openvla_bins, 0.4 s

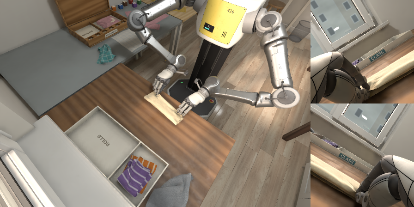R 20 -69 950, -37 83 43, -56 16 -81, 0, tips 18 49 132, 20 62 137, 6 56 134, -11 52 131. L 146 44 884, -51 70 50, 56 -17 81, 0, tips 18 -49 132, 25 -61 136, 6 -58 134, -11 -55 131. Base. Camera 774, 6 -56 -83

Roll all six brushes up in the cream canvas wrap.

126 132 130 134 135 124 0 128 128 128 128 128 128 128 128 128 128 128 128 126 131 130 134 133 125 0 128 128 128 128 128 128 128 128 128 128 128 128 128 128 128
